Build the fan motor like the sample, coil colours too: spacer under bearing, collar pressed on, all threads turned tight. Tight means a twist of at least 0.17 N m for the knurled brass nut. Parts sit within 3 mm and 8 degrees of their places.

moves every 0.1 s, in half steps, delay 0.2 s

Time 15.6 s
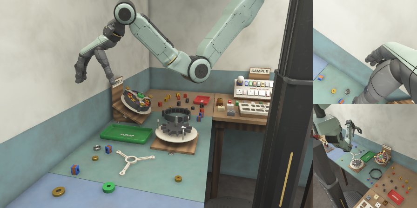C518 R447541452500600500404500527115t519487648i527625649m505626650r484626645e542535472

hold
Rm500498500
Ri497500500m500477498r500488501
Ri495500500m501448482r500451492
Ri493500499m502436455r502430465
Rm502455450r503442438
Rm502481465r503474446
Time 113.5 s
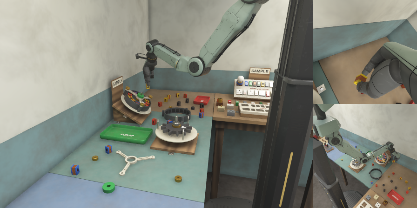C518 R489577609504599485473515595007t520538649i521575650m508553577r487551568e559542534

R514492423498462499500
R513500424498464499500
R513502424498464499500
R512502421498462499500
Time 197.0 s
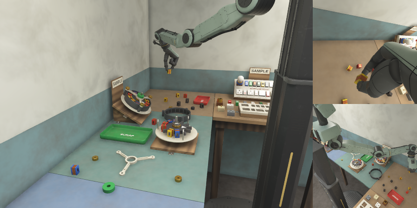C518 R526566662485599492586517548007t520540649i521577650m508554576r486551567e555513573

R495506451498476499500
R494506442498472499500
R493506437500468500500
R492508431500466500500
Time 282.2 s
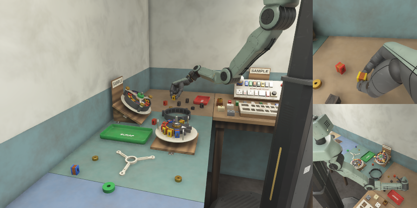C518 R537615643469582452416500554005t520540649i521574650m508554575r487552567e615563579

hold
hold
hold
R500512500498500503500
R502522501496500505500
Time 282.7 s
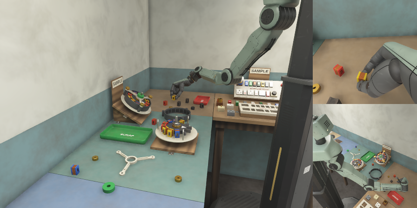C518 R537615644467581452418501557005t520540649i521574650m508554575r487552567e616564578

R502520501498500503500
R500514500499500502500
R500512500499500502500
R500510500
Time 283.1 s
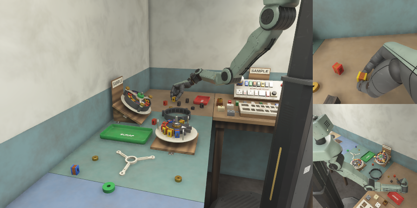C518 R537619644465579450418500557005t520540649i521574650m508554575r487552567e616562580

R500506500
hold
hold
Rt501507498i501494498
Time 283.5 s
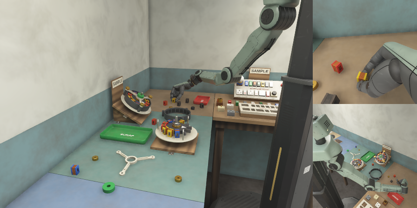C518 R537621644464579450418499557005t520540649i521574650m508554575r487552567e616562580

Rt500499500i500499500
Ri500501500
hold
Rt500499500i500501500
Ri500501500
Rt500495500i499505500m500500501r500500501
Rt500492500i499508500m500500502r500498505
Ri499506500m500499505r500499506
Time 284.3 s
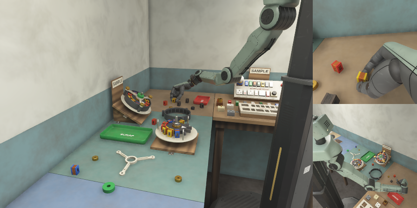C518 R537621644464579450418500557009t520537649i521576650m508554575r487552567e616562580

Ri499502500m500498510r500499506
Rm500500507r500499506
Rm500501505r500498505
R503490502m500500503r500498504
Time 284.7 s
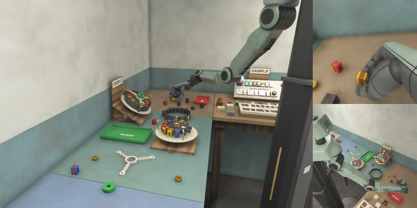C518 R537621644464579450418500557019t520530649i520583650m508553583r487551574e616562580

R507476510m500500503
R509468514
R509466514m500500502
R508466509500502500500
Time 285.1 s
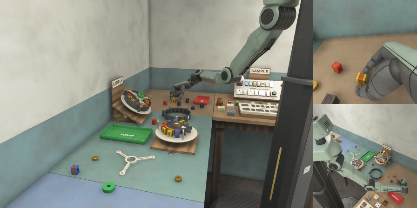C518 R538617645464579450418499557019t520530649i520583650m508553587r487548579e616562581

R505460504501504498500m500499502
R501466498505512496500
R499478494510524497500
R499488492511530496500
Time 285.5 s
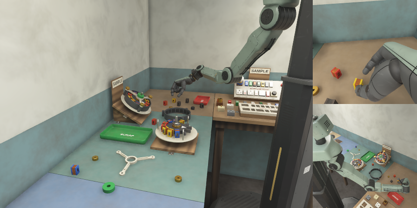C518 R539609647464580452420499560019t520530649i520583650m508552589r487548579e617564578

R499492489512532494500
R497494490513532493500
R499496492513532493500
R496496492512532491500
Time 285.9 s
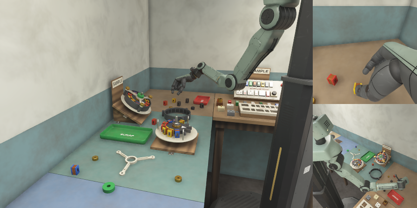C518 R539607646458585468436496576019t520530649i520583650m508552590r487548579e620573564

R496496492512532491500
R496496492510532490500
R496496492510532490500t499500500
R496494492509532489500
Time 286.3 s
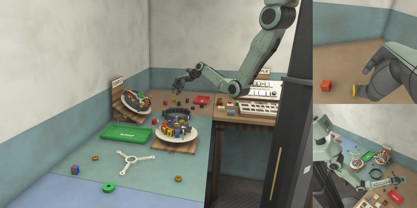C518 R538606645458590487456492589019t520530649i520583650m508552590r487548579e620578553

R495494494509532489500
R495496494508534486500
R495496494508534486500
R494496495507534488500
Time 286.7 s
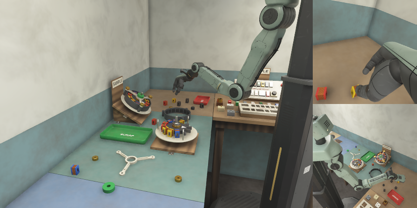C518 R538605645464593503479489597019t519530649i520583650m508552590r487548579e618579548

R494496495505534486500
R494494495504532485500
R495496494504532485500
R494496495504534485500
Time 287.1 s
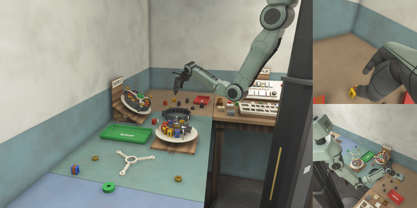C518 R537604644476596516504485599019t519530649i520583650m508552590r487548579e612578547

R494496495502534484500
R492496497499534484500
R492498497499534484500
R492496497499534484500
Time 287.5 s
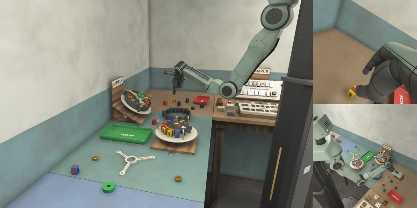C518 R537603643491597522527481594019t519530649i520583650m508552590r487548579e601573549

R494496498497534485500
R494496498497530488500
R496496499497522490500
R498498499498514493500
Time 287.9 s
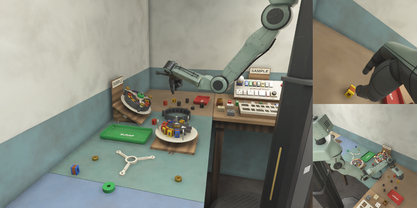C518 R536602642508597521549478585019t519530649i520583650m508552590r487548579e589565554

hold
hold
R500524500
R500548500
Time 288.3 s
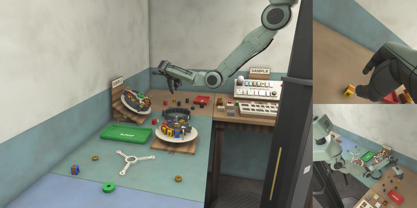C518 R536602642513597519555476580019t519530649i520583650m508552590r487548579e586562556

R502556501500502500500
R500550500
R501540498
R501528498
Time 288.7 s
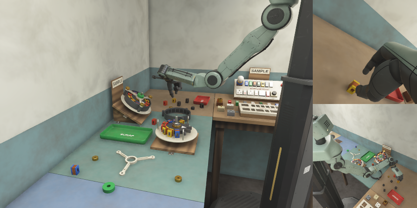C518 R536611642514597519556476580019t519530649i520583650m508552590r487548579e586562556

R500516500
hold
hold
hold
